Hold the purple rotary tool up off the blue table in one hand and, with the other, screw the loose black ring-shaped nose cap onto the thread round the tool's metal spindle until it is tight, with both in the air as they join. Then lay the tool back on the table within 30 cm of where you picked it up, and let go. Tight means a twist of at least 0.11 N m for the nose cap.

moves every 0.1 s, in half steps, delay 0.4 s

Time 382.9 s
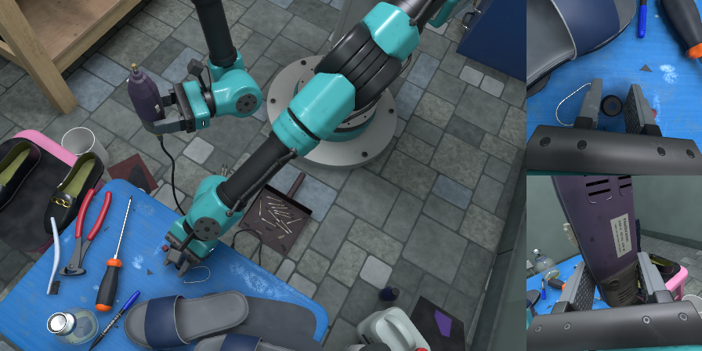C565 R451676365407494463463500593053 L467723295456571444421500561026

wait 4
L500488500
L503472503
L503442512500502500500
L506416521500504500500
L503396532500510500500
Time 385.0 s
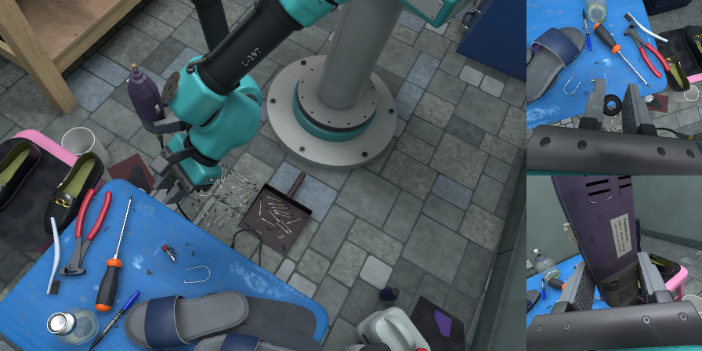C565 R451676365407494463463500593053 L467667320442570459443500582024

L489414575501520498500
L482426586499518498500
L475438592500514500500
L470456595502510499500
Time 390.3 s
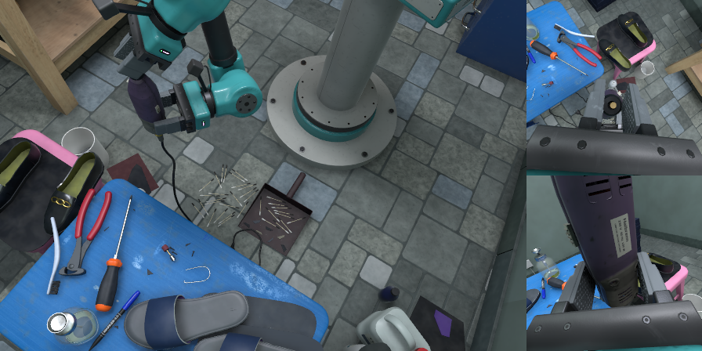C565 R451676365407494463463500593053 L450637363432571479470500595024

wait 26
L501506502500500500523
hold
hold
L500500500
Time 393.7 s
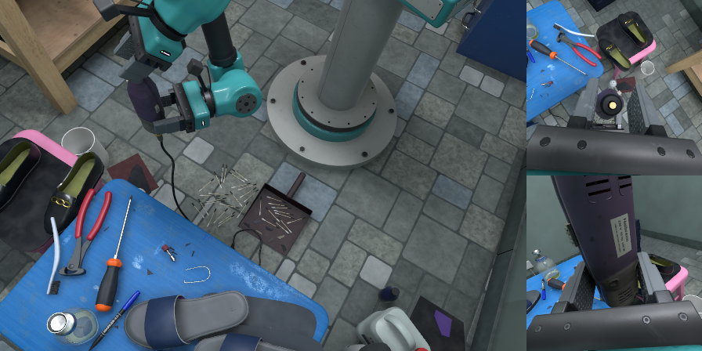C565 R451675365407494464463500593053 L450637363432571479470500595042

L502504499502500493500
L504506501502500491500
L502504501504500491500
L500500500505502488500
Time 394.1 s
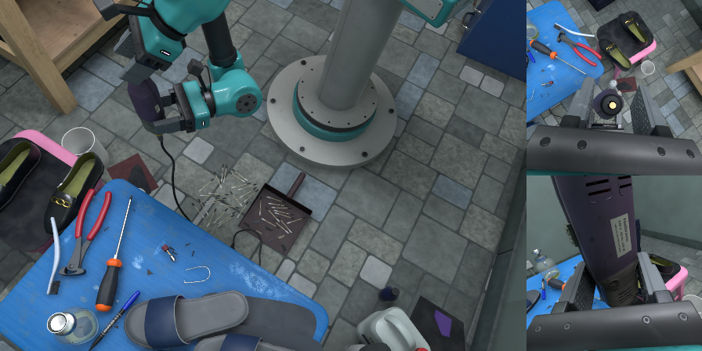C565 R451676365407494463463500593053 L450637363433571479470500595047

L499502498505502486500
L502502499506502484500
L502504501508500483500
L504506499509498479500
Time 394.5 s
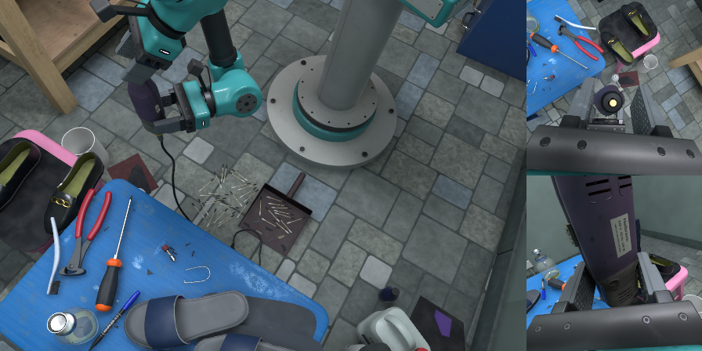C565 R451676365407494463463500593053 L451638364437575479469501595047

L506510500517486464500
L508510500528474451500
L507508504534448458500
L507506502533420470500
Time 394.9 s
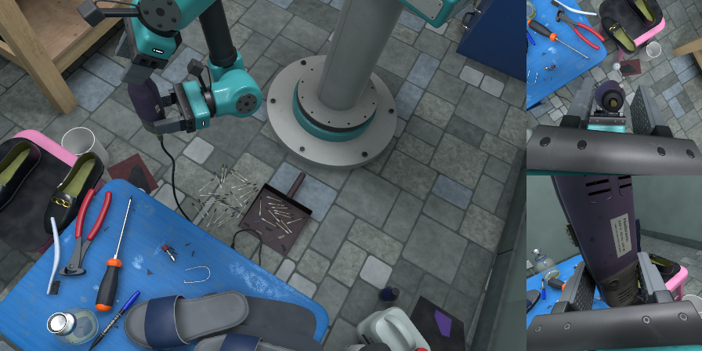C565 R451676365407494463463500593053 L451638363446583483470500595047

L505504503525404477500
L504504501520400476500
L504504501515398479500
L504504499508398485500
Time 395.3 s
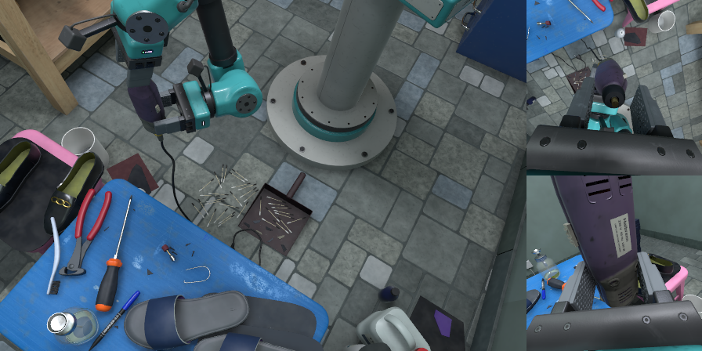C565 R451676365407494463463500593053 L452641363476597492449494586047

L501502502504396493500
L501500502501394498500
L500500500500394500500
L500500500500394500500
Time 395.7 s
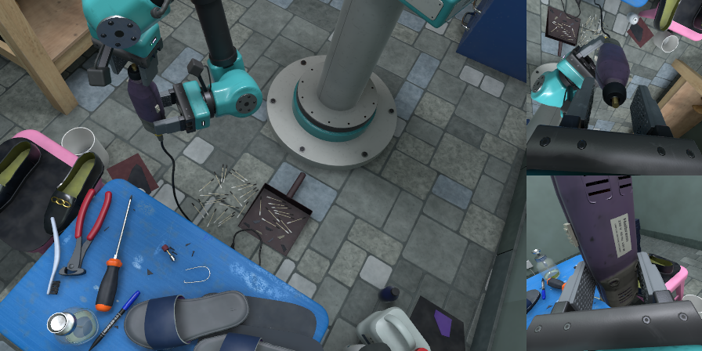C565 R451676365407494463463500593053 L454641364496600499404497527047

L500500500500394500500
L500500500500394500500
L500500500500392500500
L500500500500396500500
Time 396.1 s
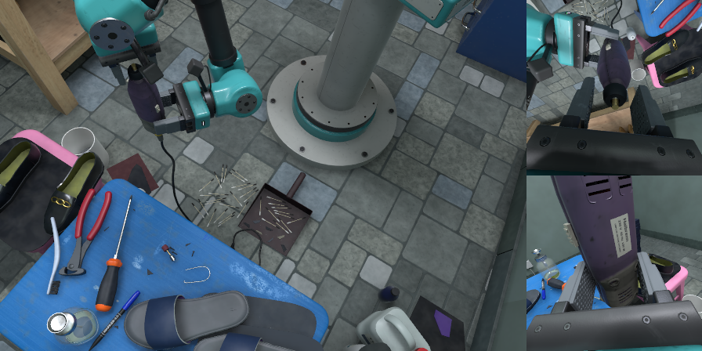C565 R451676365407494463463500593053 L454642364500600500413500451047

L500500500500428500500
L500500500500472500500
hold
hold
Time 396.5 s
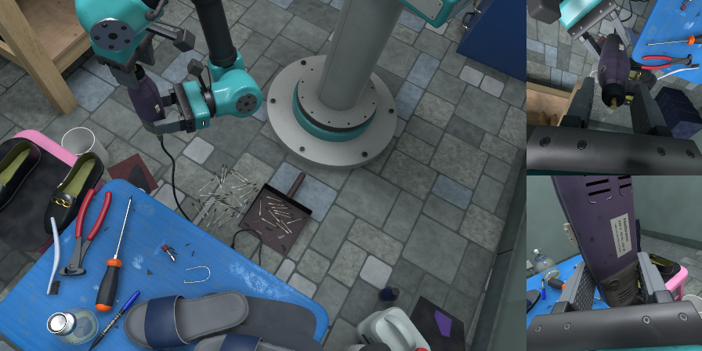C565 R451676365407494463463500593053 L454642364500600500474500403047

hold
hold
hold
hold
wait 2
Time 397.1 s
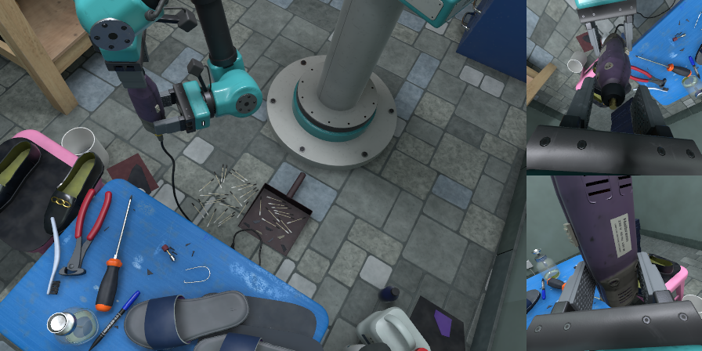C565 R451676365407494463463500593053 L454642364500600500506500400047

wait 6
L498502501500500500489
L497504503500500500475
hold
hold
hold
L500500500500506500500
L500500500500544500493
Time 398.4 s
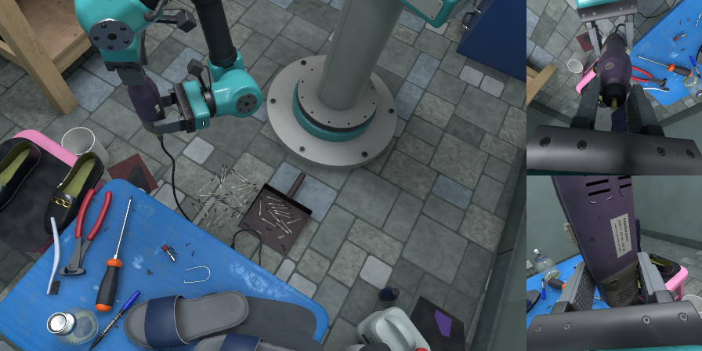C565 R451676365407494463463500593053 L453642364500600500506500400030

L500500500500582500504
L500500500500600500500
L500500500500604500500
L500500500500602500500
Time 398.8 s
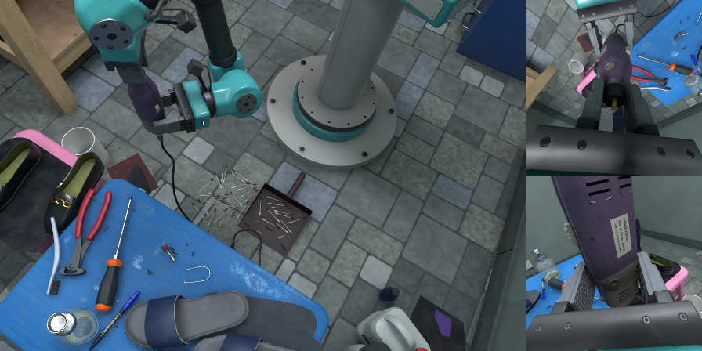C565 R451676365407494464463500593053 L453642364500600500500500400027

L500500500498604501500
L500500500498606501500
L500500500500604500500
L500500500500604500500
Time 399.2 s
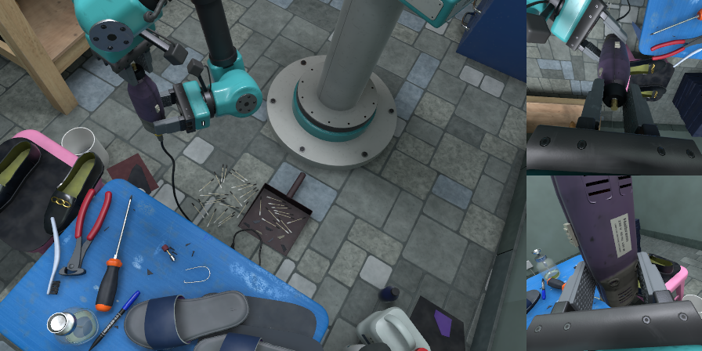C565 R451676365407494464463500593053 L453642364500600501433501426027

L500500500500604500500
L500500500500602500500
L500500500500604500500
L500500500500604500500
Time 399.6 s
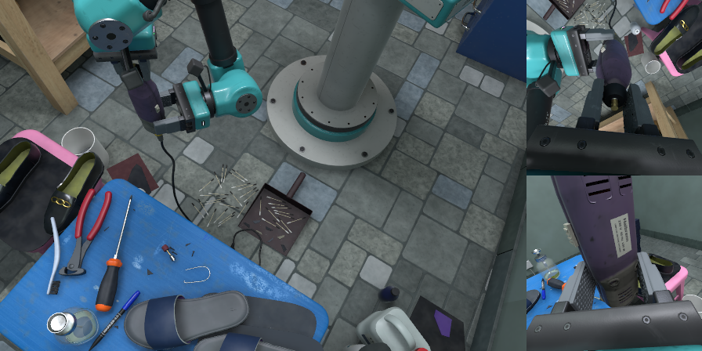C565 R451676365407494464463500593053 L453642364500600500400500496027

L500500500500604500500
L500500500500602500500
L500500500500604500500
L500500500500606500500
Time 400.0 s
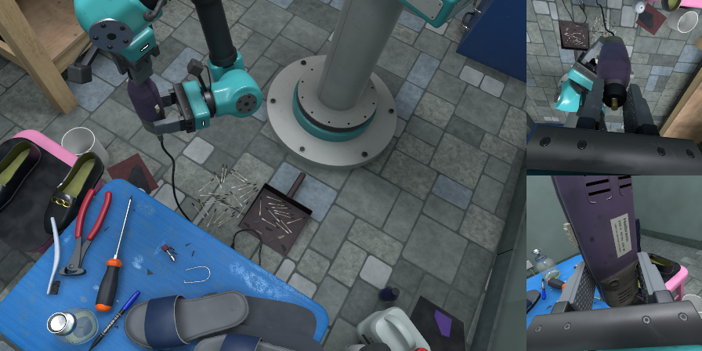C565 R451676365407494464463500593053 L453642364500600500426500567027

L500500500500604500500
L500500500500604500500
L500500500500602500500
L500500500500602500500
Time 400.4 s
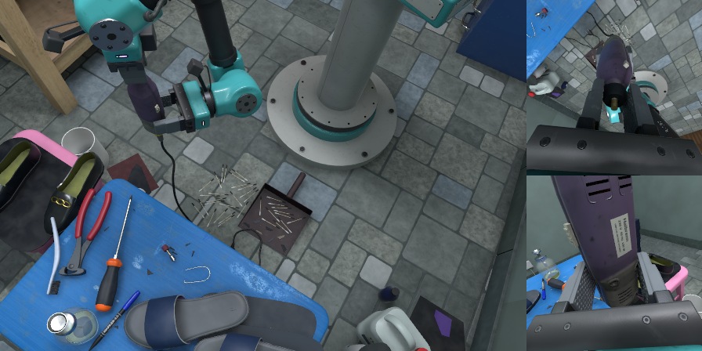C565 R451676365407494464464501593053 L453642364500600500494500600027

L500500500500602500500
L500500500500604500500
L500500500500604500500
L500500500500604500500
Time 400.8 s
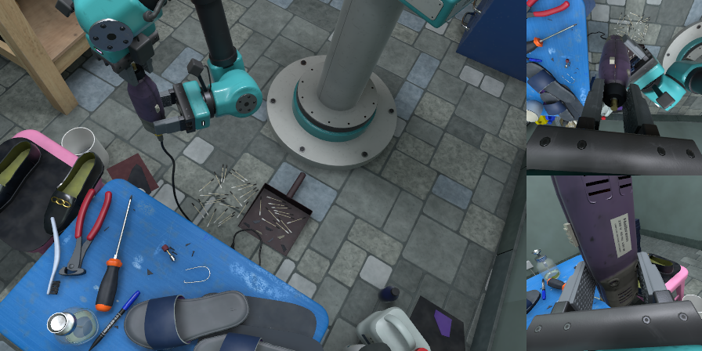C565 R451676365407494464464501593053 L453642364500600500566500575027

L500500500500604500500
L500500500500602500500
L500500500502602499500
L500500500500604500500
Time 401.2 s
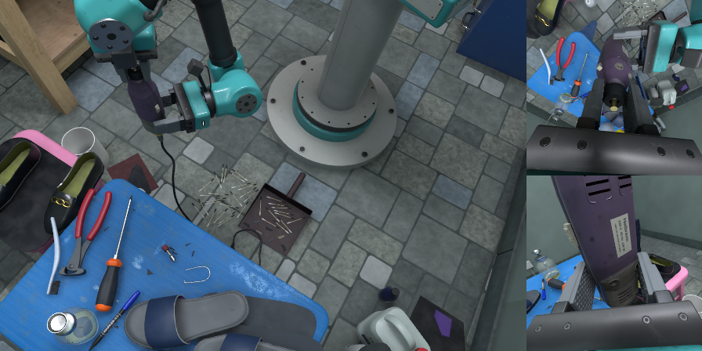C565 R451676365407494464464501593053 L453642364500600500600500506027

L500500500500596500510
L500500500500556500500
L500500500500518500500
hold
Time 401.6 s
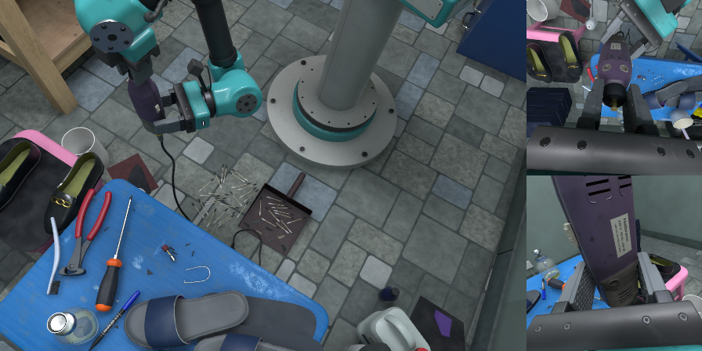C565 R451676365407494464463500593053 L453643364500600500576500435026

hold
hold
hold
hold
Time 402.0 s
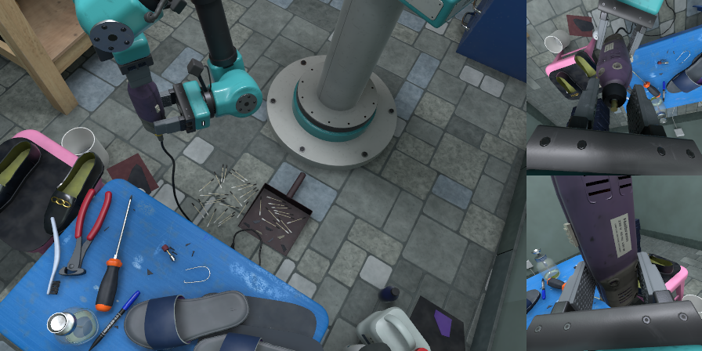C565 R451676365407494463463500593053 L453642364500600500549500413036

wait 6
L500500500500494500500
L500500500500458500500
L500500500500418500500
L500500500500398500500
L500500500500396500500
L500500500500398500500
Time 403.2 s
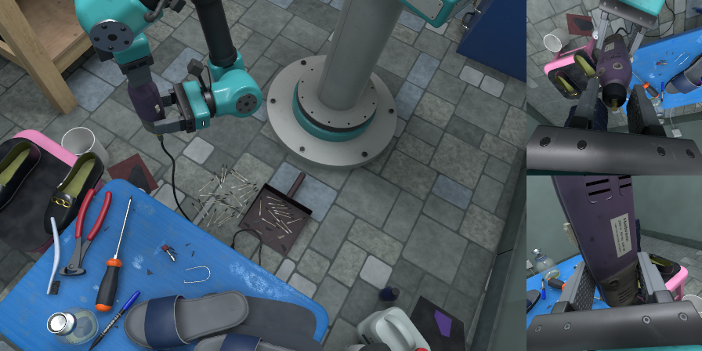C565 R451676365407494463463500593053 L453642364500600500553500415036

L500500500500396500500
L500500500500396500500
L500500500500398500500
L500500500500396500500
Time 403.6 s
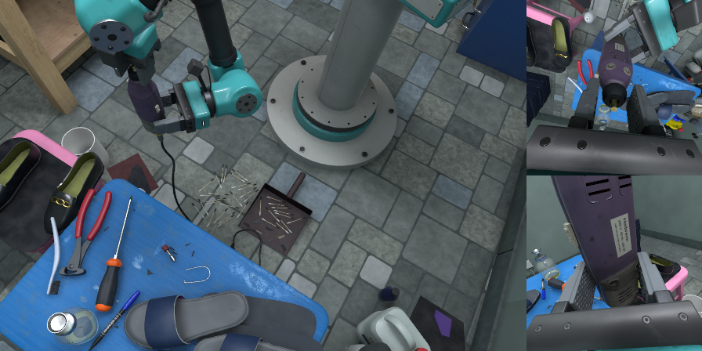C565 R451676365407494463463500593053 L453642364500600500597500474036

L500500500500396500500
L500500500500396500500
L500500500500396500500
L500500500500396500500
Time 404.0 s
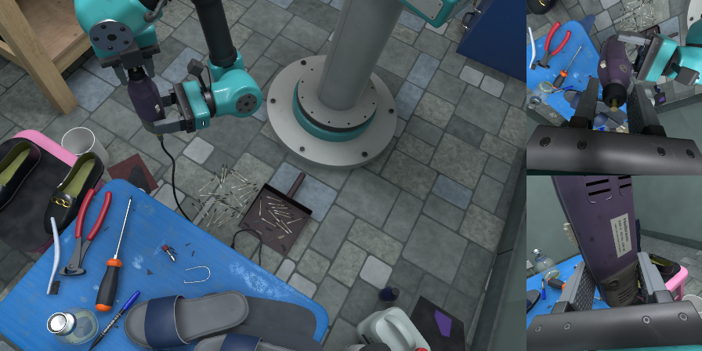C565 R451676365407494463463500593053 L453643364500600500587500550036

L500500500500396500500
L500500500500398500500
L501500502500396500500
L501500502500396500500
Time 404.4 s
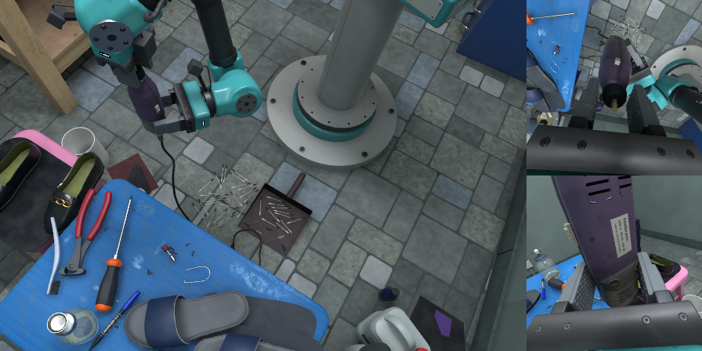C565 R451676365407494463463500593053 L453643364500600500526500596036

L500500500500396500500
L500500500500398500500
L500500500499396498500
L500500500499396498500
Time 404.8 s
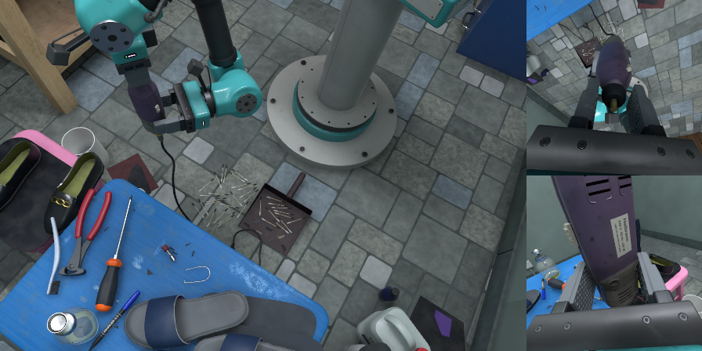C565 R451676365407494463463500593053 L453643364500600500451500587036

L500500500500396500500
L500500500498396501500
L500500500498398501500
L500500500500398500485
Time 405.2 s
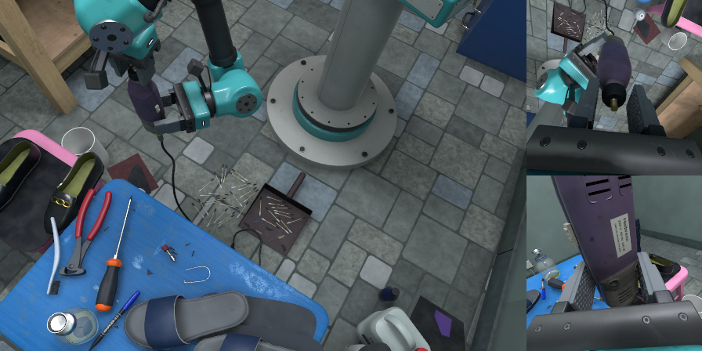C565 R451676365407494463463500593053 L453643364500600500404500528036

L500500500500428500500
L500500500500470500500
hold
L500500500500502500500
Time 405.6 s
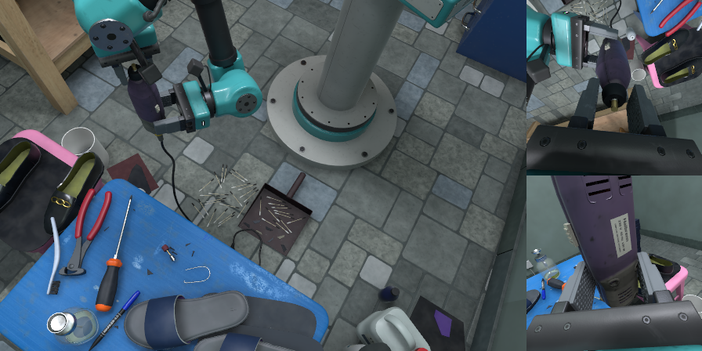C565 R451676365407494463463500593053 L453643364500600500412500452036

L500500500500532500493
L500500500500574500504
L500500500500598500500
L500500500500602500500
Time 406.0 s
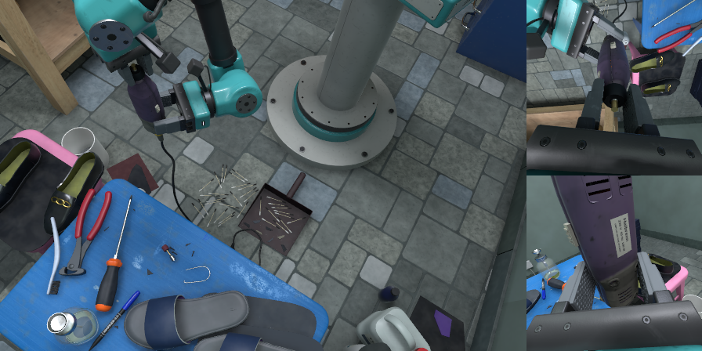C565 R451676365407494463463500593053 L453643364500600500426500433027

L500500500500604500500
L500500500500604500500
L500500500500604500500
L500500500500604500500
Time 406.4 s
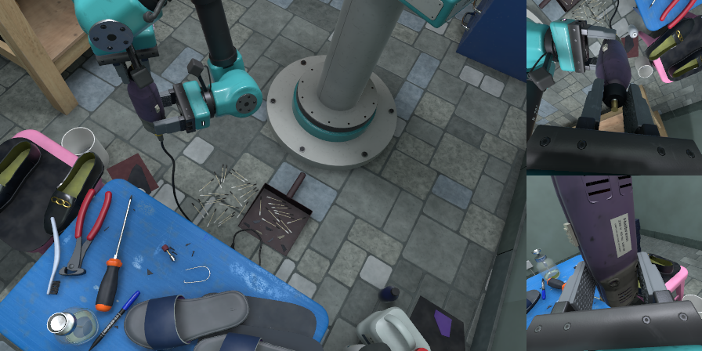C565 R451676365407494464463500593053 L453643364500600500402500482027

L500500500500604500500
L500500500500604500500
L500500500500606500500
L500502500500604500500
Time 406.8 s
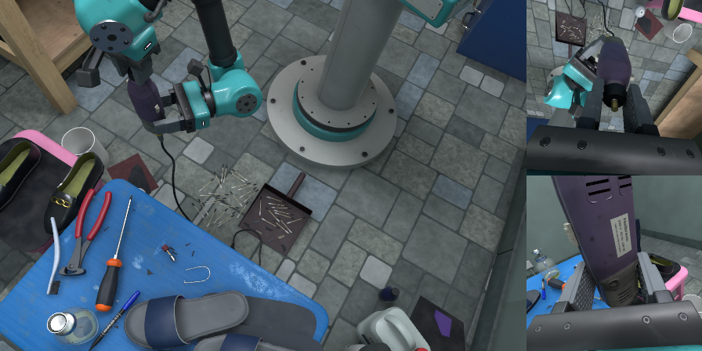C565 R451676365407494464463500593053 L453643364500600500418500557027

L500502500500604500500
L500500500500604500500
L500500500500604500500
L500500500500604500500
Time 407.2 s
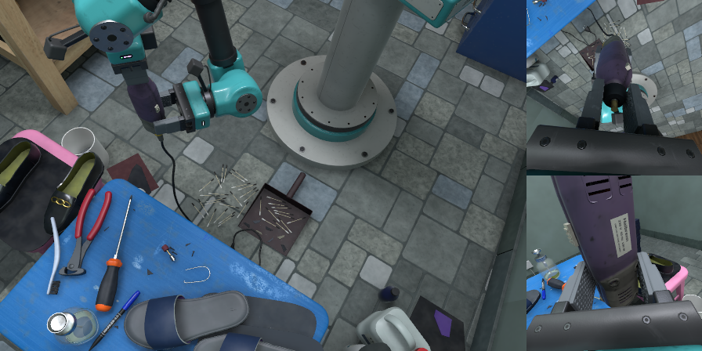C565 R451676365407494464463500593053 L453643364500600500481500598026

L500500500500606500500
L500500500500604500500
L500502500500604500500
L500502500500602500500
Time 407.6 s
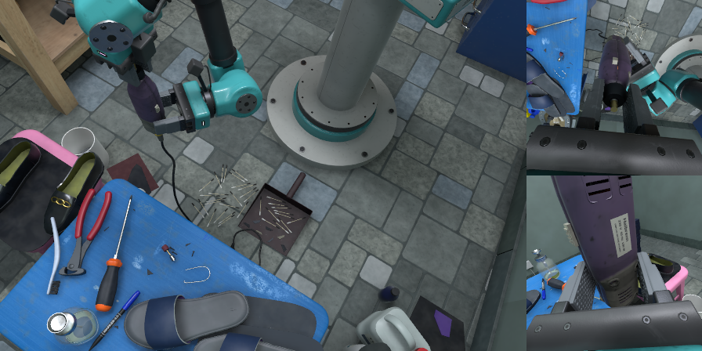C565 R451676365407494464464501593053 L453643364500600500563500577026

L500500500500606500500
L500500500500602500500
L500500500500604500500
L500500500502606499500
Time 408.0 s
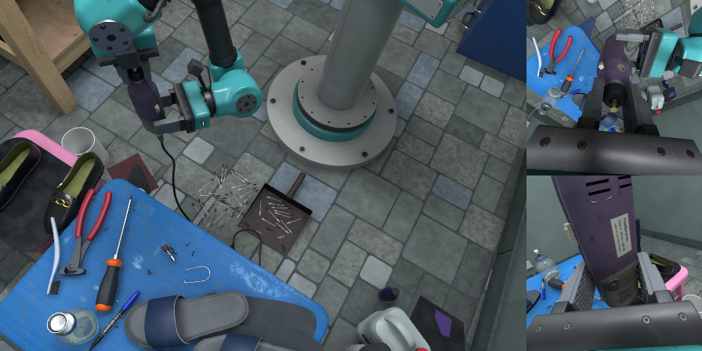C565 R451676365407494464464500593053 L453643364500600500598500520026

L500500500502604499500
L500502500500584500510
L501500502500544500500
hold
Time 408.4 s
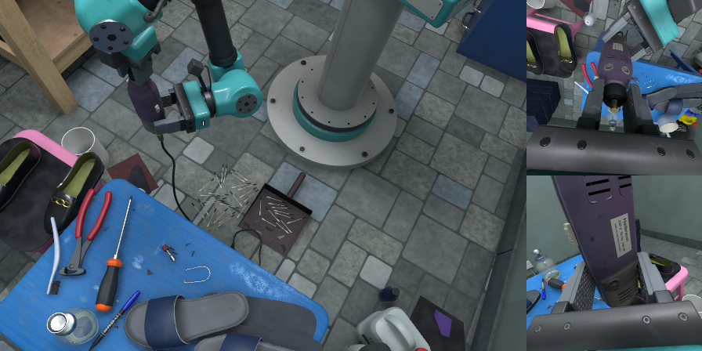C565 R451676365407494464463500593053 L453643364500600500584500446026

L500500500
hold
hold
hold
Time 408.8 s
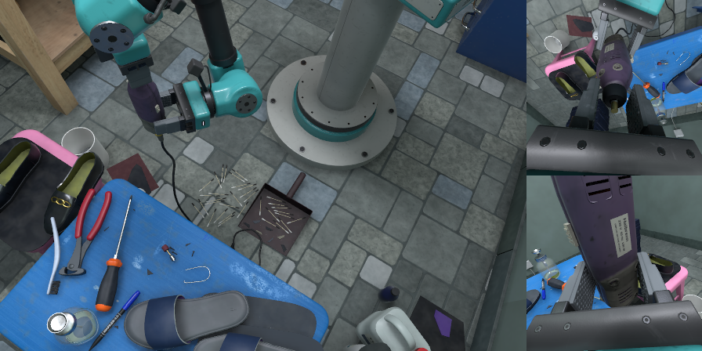C565 R451676365407494463463500593053 L453643364500600501549500413036

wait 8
L500500500498458501500
L500500500498414501500
L500500500500398500500
L500500500500396500500
L500500500500396500500
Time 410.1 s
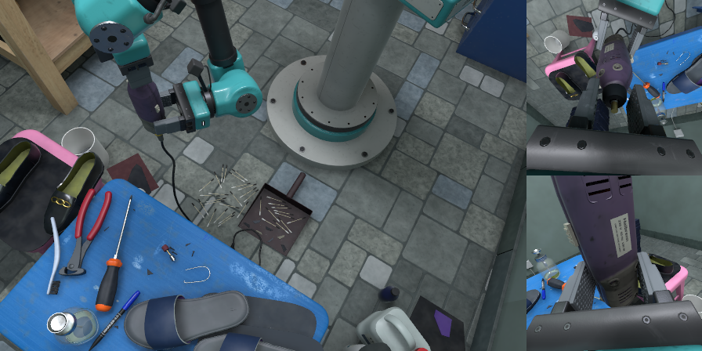C565 R451676365407494463463500593053 L453643364500600500552500415036

L500500500500396500500
L500500500500398500500
L500500500500396500500
L500500500500396500500
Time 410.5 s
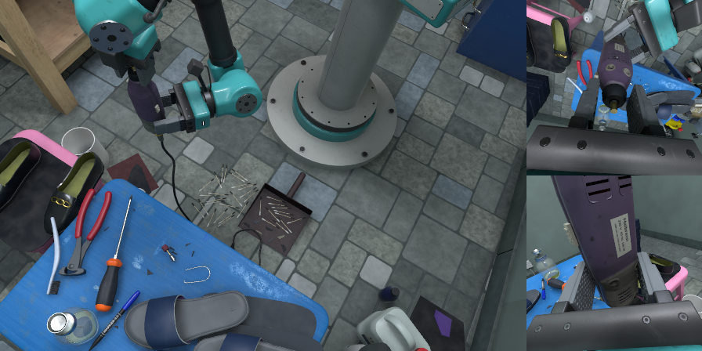C565 R451676365407494463463500593053 L453643364500600500597500475036

L500500500500396500500
L500500500500396500500
L500500500498396501500
L500500500498396501500
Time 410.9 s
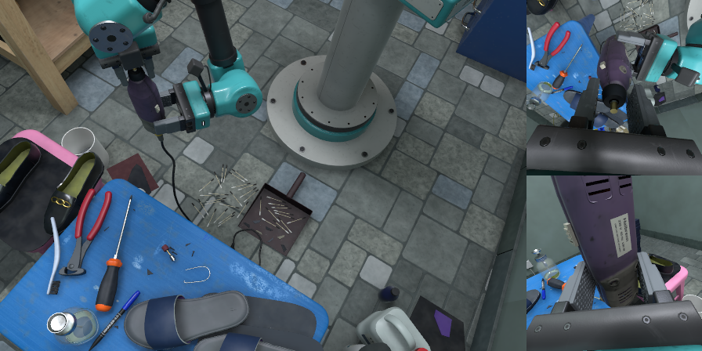C565 R451676365407494463463500593053 L453643364500600500587500550036

L500498500500396500500
L502500499500398500500
L500500500500396500500
L500500500500396500500
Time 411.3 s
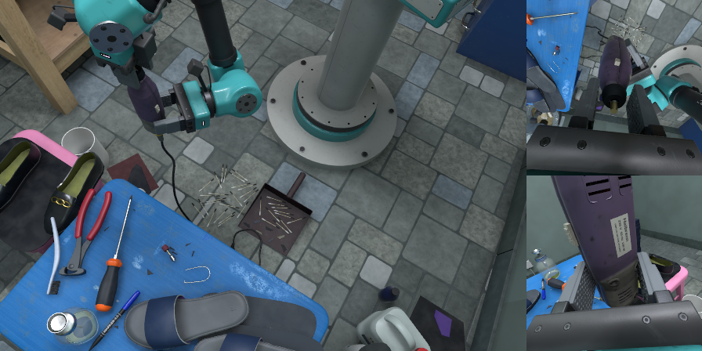C565 R451676365407494463463500593053 L453643364500600500526500597036

L500500500500398500500
L500500500500396500500
L500500500500396500500
L500500500500396500500
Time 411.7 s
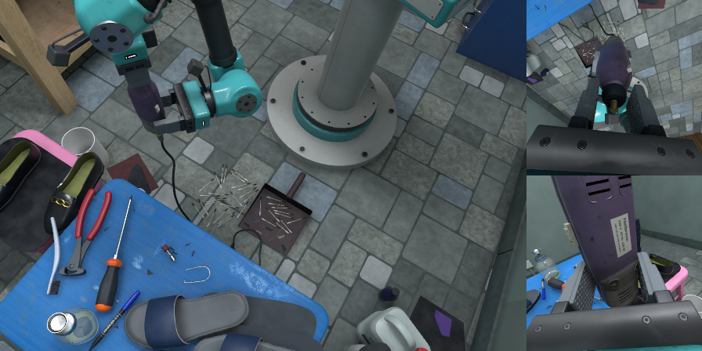C565 R451676365407494463463500593053 L453643364500600500443500582036

L500500500500394500500
L500500500500396500500
L500500500499396498500
L500500500499396498485
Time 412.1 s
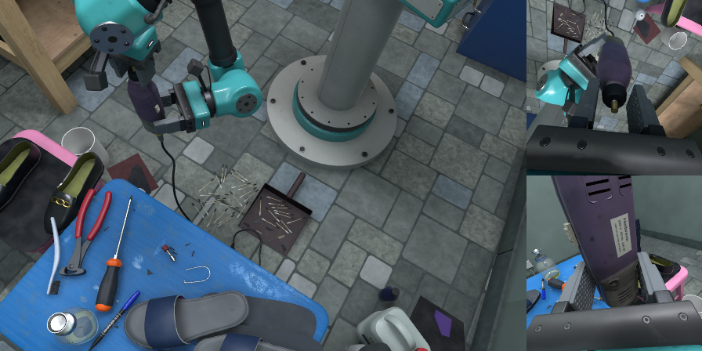C565 R451676365407494463463500593053 L453643364500600500404500528036

L501500502500428500500
L501498502500468500500
L500500500
L500500500500502500500
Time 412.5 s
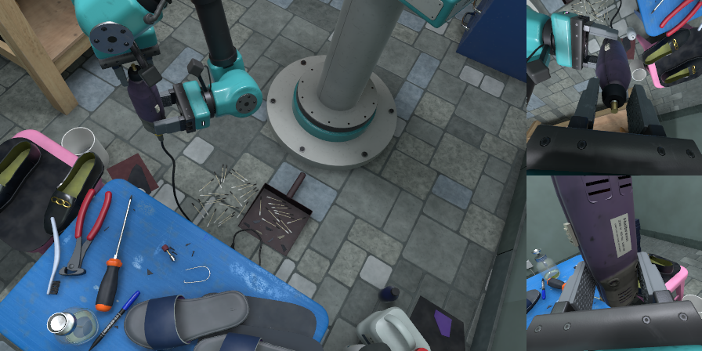C565 R451676365407494463463500593053 L453643364500600500412500452035

L500500500500532500494
L500500500500574500500
L500500500500596500500
L500500500500604500500
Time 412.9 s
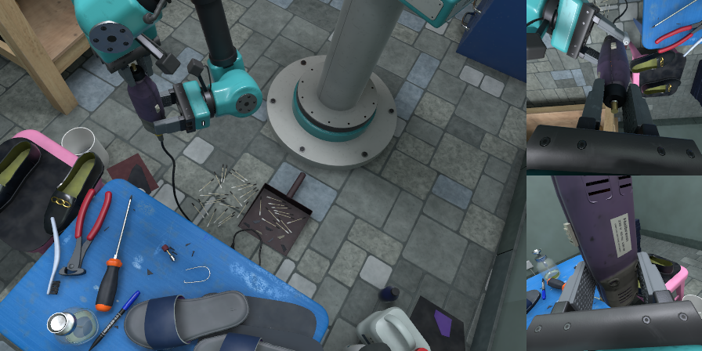C565 R451676365407494463463500593053 L453643364500600500426500433026

L500500500500604500500
L500500500500602500500
L500500500500604500500
L500500500500604500500
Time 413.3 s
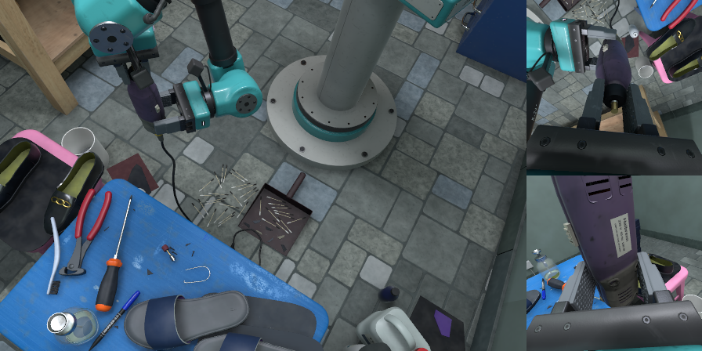C565 R451676365407494464463500593053 L453643364500600500402500482026

L500500500500602500500
L500500500500604500500
L500500500500602500500
L500500500500606500500
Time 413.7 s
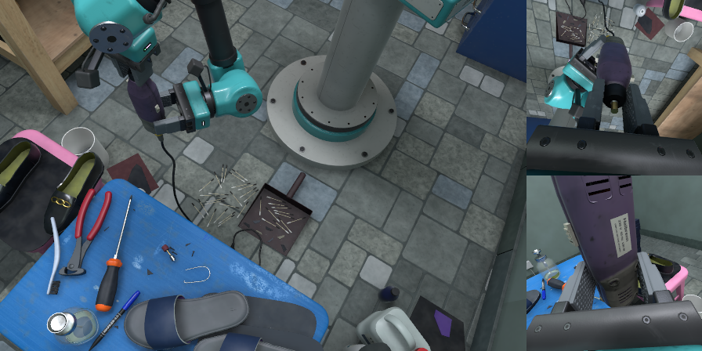C565 R451676365407494464463501593053 L453643364500600500423500564026

L500500500500604500500
L500500500501604502500
L500500500501604502500
L500500500500602500500
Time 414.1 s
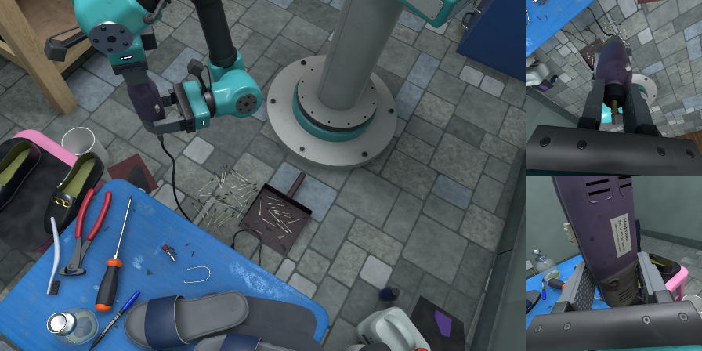C565 R451676365407494464463501593053 L453643364500600500481500598026

L500500500500602500500
L500500500500604500500
L500500500500604500500
L500500500500606500500
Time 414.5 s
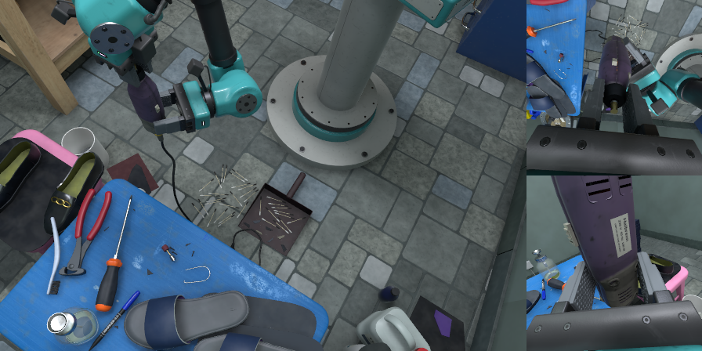C565 R451676365407493464464501593053 L453643364500600501563499578026

L500500500501606502500
L500500500501604502500
L500500500500602500500
L500500500500604500500
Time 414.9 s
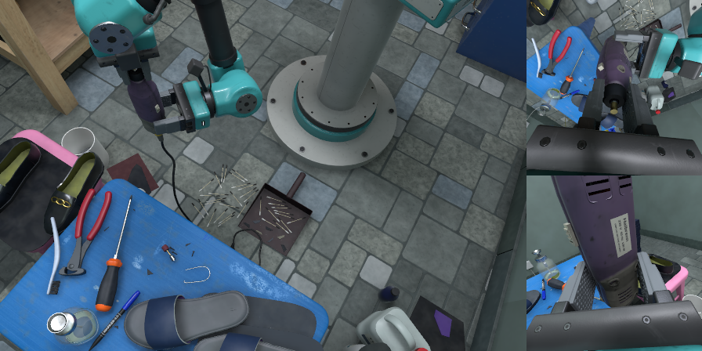C565 R451676365407493464464501593053 L453643364501600500598499520026

L500500500500604500500
L500498500500584500510
L500498500500544500500
hold
